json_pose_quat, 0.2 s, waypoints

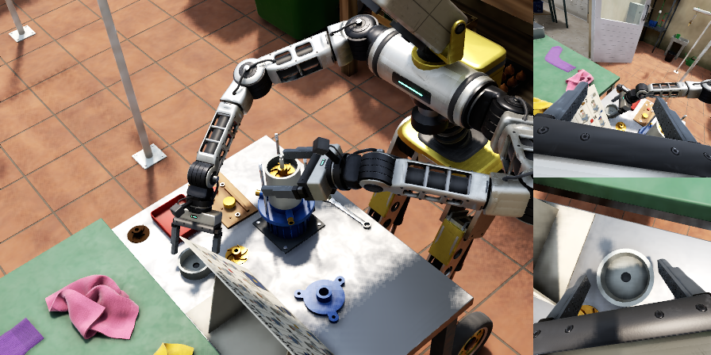R 651 -205 50, 49 28 -83, 50 -87 0, 100. L 533 47 453, 44 -84 -31, -89 -47 0, 96. Base. Camera 1080 853 1438, -38 -59 -71, -78 62 -10
{"right": {"position": [0.651, -0.205, 0.050], "rotation": [0.077, -0.923, -0.248, -0.284], "gripper": 0.100}, "left": {"position": [0.533, 0.047, 0.453], "rotation": [0.304, 0.693, -0.418, 0.502], "gripper": 0.096}, "base": [0.000, 0.000, 0.000]}

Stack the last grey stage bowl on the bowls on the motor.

{"right": {"position": [0.653, -0.206, 0.029], "rotation": [0.076, -0.923, -0.248, -0.284]}, "left": {"rotation": [0.303, 0.691, -0.419, 0.504]}, "base": [-0.001, 0.000, 0.000]}
